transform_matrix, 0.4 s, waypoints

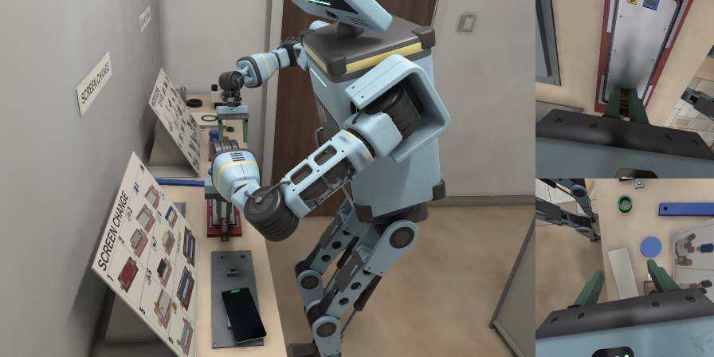R 333 -360 883, -3 34 -94, 99 12 1, 76. L 384 16 800, 0 0 -100, -100 1 0, 15. Base. Camera 437 1093 1518, -14 -87 -48, -99 13 6
right matrix: -0.115 0.993 -0.033 0.333 0.931 0.119 0.345 -0.360 0.346 0.009 -0.938 0.883; gripper: 0.076
left matrix: -0.012 -1.000 0.003 0.384 -1.000 0.012 0.001 0.016 -0.001 -0.003 -1.000 0.800; gripper: 0.015
base: 0.000 0.000 0.000

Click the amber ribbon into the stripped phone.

left matrix: -0.011 -1.000 0.005 0.384 -1.000 0.011 0.002 0.016 -0.002 -0.005 -1.000 0.799; gripper: 0.030
